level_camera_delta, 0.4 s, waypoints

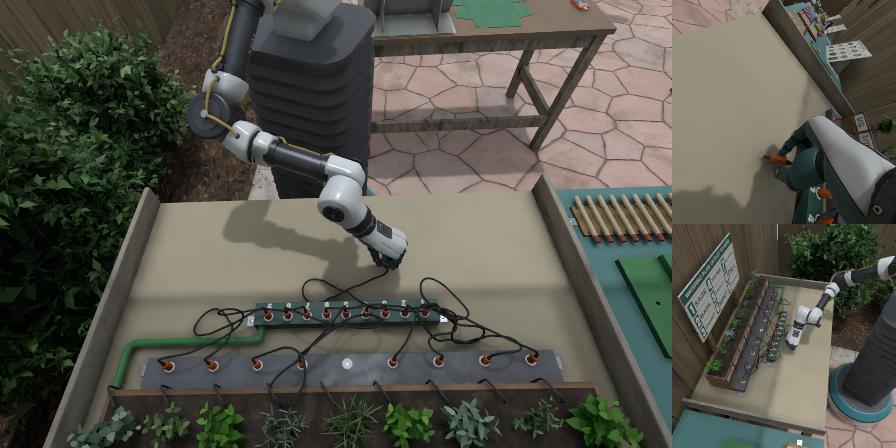R 84 720 378, -2 98 -20, 100 1 -8, 3, tips 15 34 124, 16 59 125, 7 44 65, -10 42 57, -22 41 52. Base. Camera 758, -4 83 56, 100 4 0

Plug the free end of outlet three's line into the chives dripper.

R501496504465503503497t501513497i502488496m500500499r499500499l500501499 B500500500
